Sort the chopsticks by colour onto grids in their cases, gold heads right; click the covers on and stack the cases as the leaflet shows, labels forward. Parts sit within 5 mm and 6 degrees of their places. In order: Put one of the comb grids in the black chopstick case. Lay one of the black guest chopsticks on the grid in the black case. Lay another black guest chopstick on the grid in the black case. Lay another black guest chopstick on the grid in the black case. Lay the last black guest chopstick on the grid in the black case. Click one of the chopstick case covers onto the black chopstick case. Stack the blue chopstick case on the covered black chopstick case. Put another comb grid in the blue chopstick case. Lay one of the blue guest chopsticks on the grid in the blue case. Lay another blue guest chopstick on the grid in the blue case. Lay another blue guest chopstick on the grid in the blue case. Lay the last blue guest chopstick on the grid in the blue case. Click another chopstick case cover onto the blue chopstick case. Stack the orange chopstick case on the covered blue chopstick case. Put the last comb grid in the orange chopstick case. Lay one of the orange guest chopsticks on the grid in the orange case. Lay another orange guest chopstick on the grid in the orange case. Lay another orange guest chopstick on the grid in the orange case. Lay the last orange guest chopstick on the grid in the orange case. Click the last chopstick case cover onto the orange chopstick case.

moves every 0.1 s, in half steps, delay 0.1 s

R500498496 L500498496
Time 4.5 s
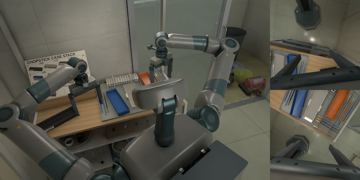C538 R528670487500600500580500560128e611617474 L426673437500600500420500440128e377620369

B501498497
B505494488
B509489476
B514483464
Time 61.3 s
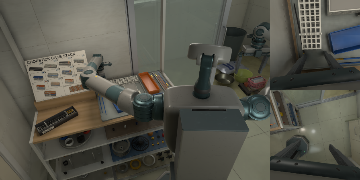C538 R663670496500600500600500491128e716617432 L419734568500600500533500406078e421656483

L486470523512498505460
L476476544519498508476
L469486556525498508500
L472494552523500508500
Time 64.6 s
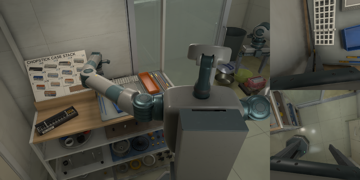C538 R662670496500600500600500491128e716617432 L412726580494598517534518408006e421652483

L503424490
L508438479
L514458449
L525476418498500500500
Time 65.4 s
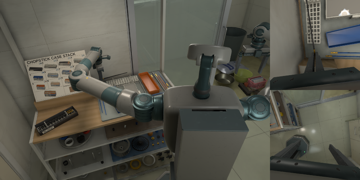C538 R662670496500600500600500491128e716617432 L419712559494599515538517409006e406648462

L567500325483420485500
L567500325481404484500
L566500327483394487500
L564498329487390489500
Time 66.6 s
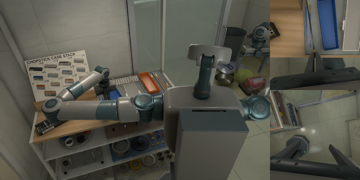C538 R663670496500600500600500491128e716617432 L439712480499600501583500556006e393653406

L370500473498382498500e509512418
L349500504498382500500e506510452
L335500529500382502500
L330500544500384502500
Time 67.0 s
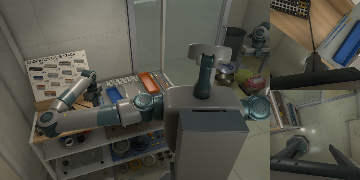C538 R663670496500600500600500491128e716617432 L418712476501600500529500596006e394655395

L329498556500384504500
L332498562500388504500e495494556
L342498561500400504500
L359500557502418504500
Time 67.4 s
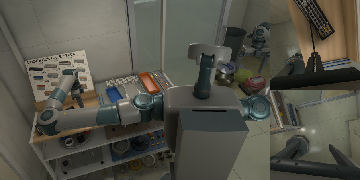C538 R662670496500600500600500491128e716617432 L390712485502600499465501593006e393653402

L390512543502444504500
L425528530502468504500
L458544517
L481558508
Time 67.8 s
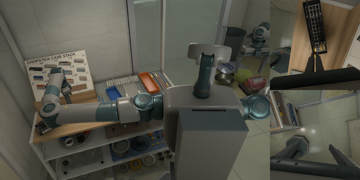C538 R662670496500600500600500491128e716617432 L372716491502600500437501578006e393652410

L494552503
L500538500
L502520500
hold
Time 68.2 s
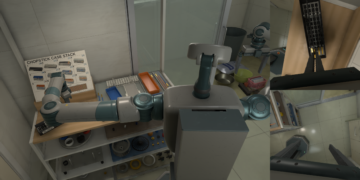C538 R662670496500600500600500491128e716617432 L370724492501600500436500577006e393652410

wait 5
L502496498
hold
hold
L502498500500500502500
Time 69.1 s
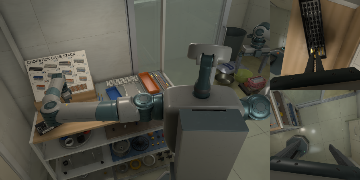C538 R662670496500600500600500491128e716617432 L371725492501600500436500577006e393652410

L502502502500502502500
L502510502
L502518500
L500524498
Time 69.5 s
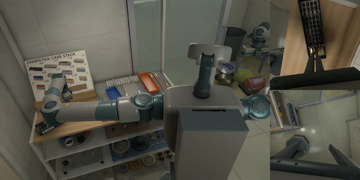C538 R662670496500600500600500491128e716617432 L371726493500600500437500578006e393652411

L500524498
L500518498
L502512498500500500510
L502504498500500500503
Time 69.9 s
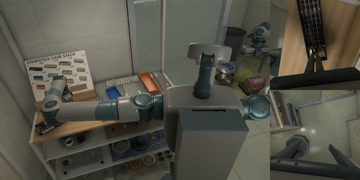C538 R662670496500600500600500491128e716617432 L371730493500600500437500578016e393652411

L502500498
hold
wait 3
L502488498
L502474498e500504500
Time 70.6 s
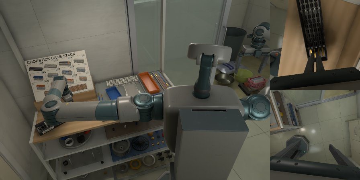C538 R662670496500600500600500491128e716617432 L371730493500600499437500578008e393652411

L508454501500504500500e500504498
L518442505500508500500e500502502
L543448518500522500500e501502510
L572464530500538500500
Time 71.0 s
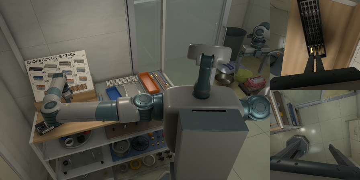C538 R662670496500600500600500491128e716617432 L373723494500600500441500581008e393652411

L607482547500556500500
L632492559500568500500
L647496562500574500500
L653496565500578500540
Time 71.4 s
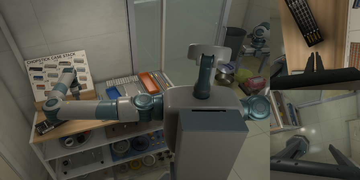C538 R662670496500600500600500491128e716617432 L392721503499600500472500596008e393652418

L653498565500580500540
L655498567500580498540
L655498567500580498540
Re500500502 L655498567500580498540e527488611
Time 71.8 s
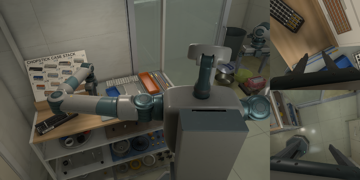C538 R662670496500600500600500491128e716617432 L418721515499600500518500598088e395651433

L655498567500580498518
L655496567500580498500
L655496565500580498500
L655498565500580498500
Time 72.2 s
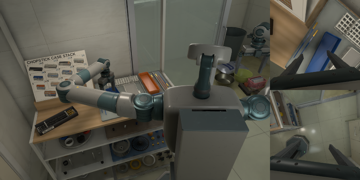C538 R662670496500600500600500491128e716617432 L443721526499600500560501580106e401649453

L653498565502580498500
L649500564502578498500e576492623
L636504557502570500500
L614508550500558500500
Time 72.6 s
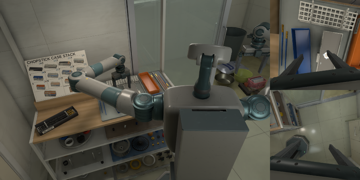C538 R663670496500600500600500491128e716617432 L468721538500600500589500545106e413648473

L580512533500540500500
L549514518500524498500
L521510508502512498500
hold
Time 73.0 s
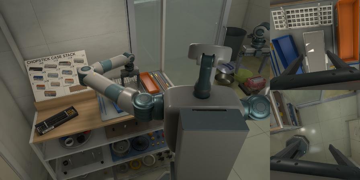C538 R663670496500600500600500491128e716617432 L478723542500600500596500528106e419649481

hold
L502500498
hold
hold
hold
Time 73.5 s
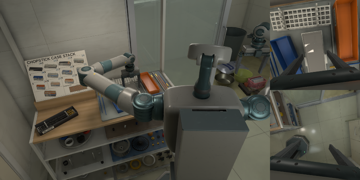C538 R663670496500600500600500491128e716617432 L479724543500600501596500527106e419649481

L498498498
L496498498
hold
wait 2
L498504500
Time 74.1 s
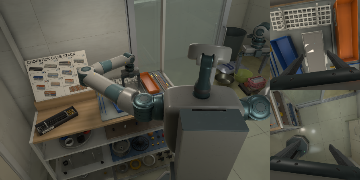C538 R663670496500600500600500491128e716617432 L478724542500600501596500527106e419649481

L498508500
L498520500
L500528498
L500528498
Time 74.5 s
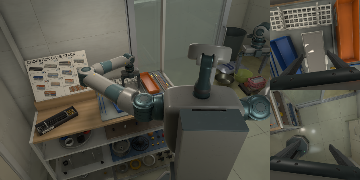C538 R663670496500600500600500491128e716617432 L478726543500600500596500527106e419650481

L500520498500500500500
hold
hold
hold
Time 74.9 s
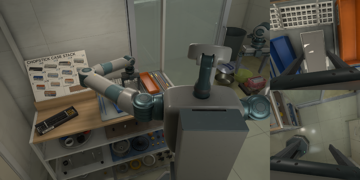C538 R663670496500600500600500491128e716617432 L478729543500600500596500527106e419651481

L500498498500500500460
L500498498500500500460
L498498498500500500460
L498498498500500500490
L498498498500500500490
L500498498500500500490
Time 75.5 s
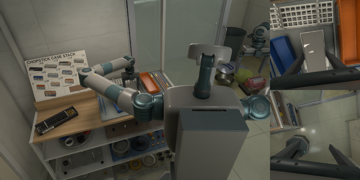C538 R663670496500600500600500491128e716617432 L478729543500600500596500527094e419651481

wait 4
L498490498
L497476494500502500500
L492450479500506500500
L481430458500510500500
L462430425500518502500e456470444
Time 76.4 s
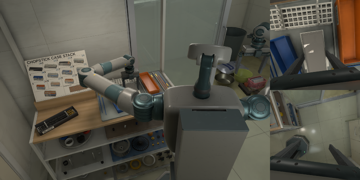C538 R663670497500600500600500491128e716617432 L477723540500600501597500525094e417649479

L442444395500526502500e435480412
L420466377500534502500e423494385
L400484373500538502500e421502365
L382496378498538502500
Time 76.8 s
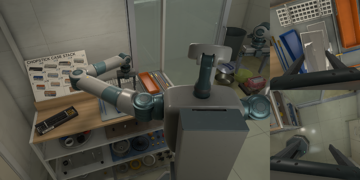C538 R663670496500600500600500491128e716617432 L468716525499600502599501510094e405647461

L369500389498538502500
L357498406498540502500
L348498419498540502500
L341498433498540504500
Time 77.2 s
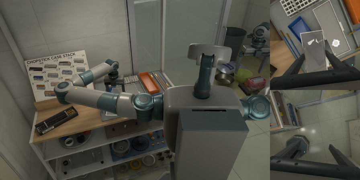C538 R662670496500600500600500491128e716617432 L446716507499600502599502487094e395650434

L338498445500538504500
L335498456500540504500
L332498464500540504500
L330498470500540506500e498510430
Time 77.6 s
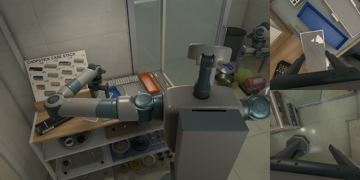C538 R662670496500600500600500491128e716617432 L419716498498600502594502465094e393652415

L328498472500538506500e500510446
L330498472500538506500e501512460
L330498470500540506500
L332498466500540506500
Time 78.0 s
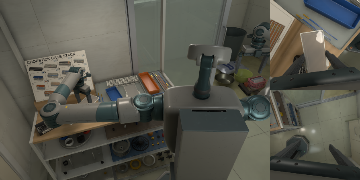C538 R662670496500600500600500491128e716617432 L391716494497600502583504445094e393653406

L337500462500538506500
L355512460500534506500
L379526462500528506500e500502496
L416532471500520504500e500504500
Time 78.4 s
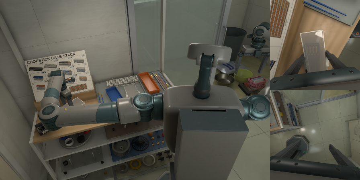C538 R662670496500600500600500491128e716617432 L365717487496600503570505428094e393653404

L449528480500512504500e500506502
L477516490
hold
hold
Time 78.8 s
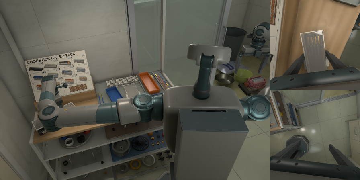C538 R662670496500600500600500491128e716617432 L356722484495600503564506424094e393654404

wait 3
L502496500
L504496500
L504496500500502500500
hold
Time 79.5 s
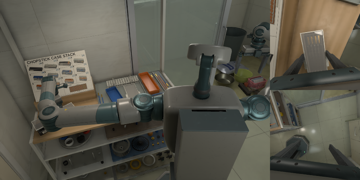C538 R662670496500600500600500491128e716617432 L356722484495600503564506424094e393654404

hold
hold
L502502498
L502508496
L502514496
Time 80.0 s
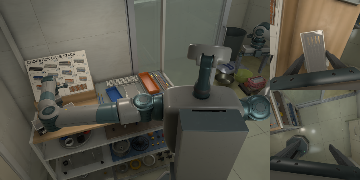C538 R662670496500600500600500491128e716617432 L356723484495600503564506423094e393654404

L502516496
L502512496
L504506498
L506500498
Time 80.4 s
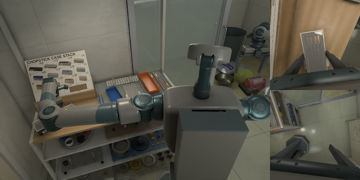C538 R662670496500600500600500491128e716617432 L356726484495600503564506423094e393654404

L506498497500498498500
L506500497498498496500
L504502496495500494500
L504504498493500493500
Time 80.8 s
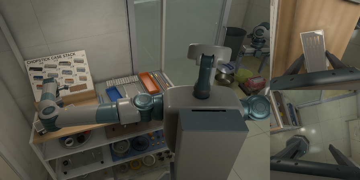C538 R662670496500600500600500491128e716617432 L357726484496600503564504423094e393654404

L502504500495500494500
L502502498
L502502498500500496500
hold
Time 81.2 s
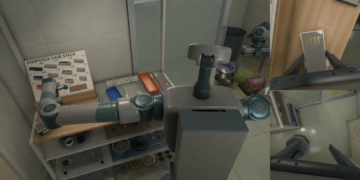C538 R662670497500600500600500491128e716617432 L357727484500600500564500423094e393653407

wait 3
L500500498
L498500498
L498504498
L498510498
L498516498
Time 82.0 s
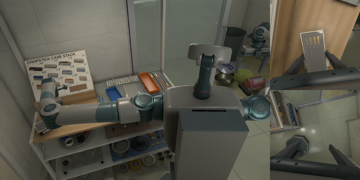C538 R663670496500600500600500491128e716617432 L357727484500600500564500423094e393653407

L498524498
L498526498
L498526498
hold
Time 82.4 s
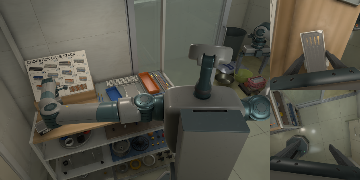C538 R663670496500600500600500491128e716617432 L357727484500600500564500423094e393653408

hold
L498522498
L498516498
L498506498
L498498498
L498494498
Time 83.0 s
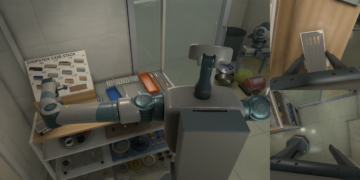C538 R663670496500600500600500491128e716617432 L357727484500600500564500423094e393653408

L498492498
hold
hold
hold
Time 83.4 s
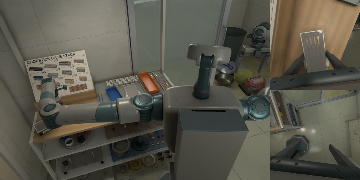C538 R662670496500600500600500491128e716617432 L357727484501600500564499423094e393653407

hold
hold
L502498498
L502502498500500500510
L502502498500500500509
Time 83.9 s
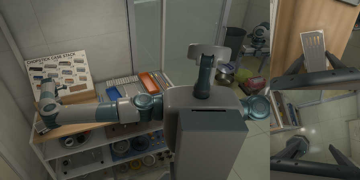C538 R662670496500600500600500491128e716617432 L357727484501600500564499423095e393653407

hold
hold
L500496498
L502486498
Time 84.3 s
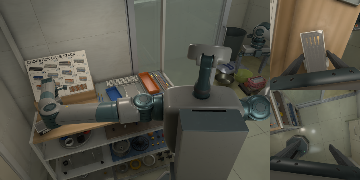C538 R662670496500600500600500491128e716617432 L357728484501600500564499423103e393653408

L506476498500498500500
L522466506500492500500
L543462516500484500500
L578470530500470502500e502504504
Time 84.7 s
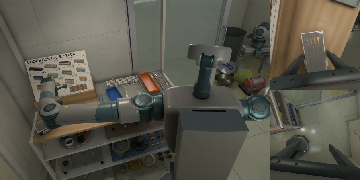C538 R662670496500600500600500491128e716617432 L360723485501600500567499426103e393653407

L609482543500456502500e499502514
L636492555500444500500e500502522
L650496560500438500500e501498536
L659496563500436498500
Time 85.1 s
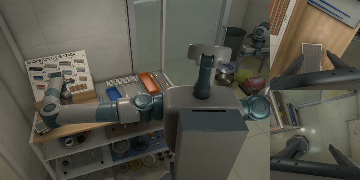C538 R662670496500600500600500491128e716617432 L376721493500600500583500444103e393653410

L661496563500436498500
L661498563500436498500
L661498565500436498500
L661500565500434498500
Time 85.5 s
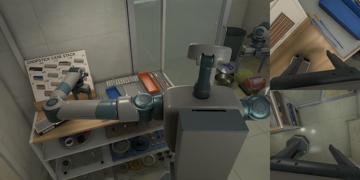C538 R662670496500600500600500491128e716617432 L402721504499600500597501478103e393651421

L661498565500434498500
L659498563502434500500
Re500502502 L656500561502436500500e532488619
L640504556500442500500e535488613
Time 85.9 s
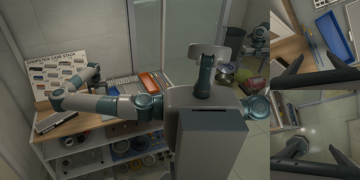C538 R662670496500600500600500491128e716617432 L428721515499600500599501515103e397650439

L618508548500452498500e536488599
L584512533500466498500
L553514518502480498500
L526510506
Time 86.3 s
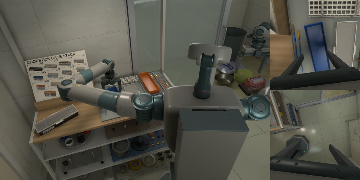C538 R663670497500600500600500491128e716617432 L447723523499600500592501540103e401649453

hold
hold
L500500498500500500500
hold
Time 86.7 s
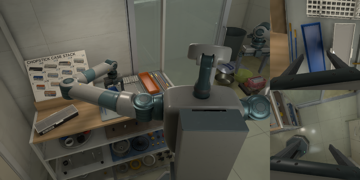C538 R663670496500600500600500491128e716617432 L449724524500600500590500543103e402649453

L500498498
L500500500
L500504500
L500516500
L500528498
L500534498
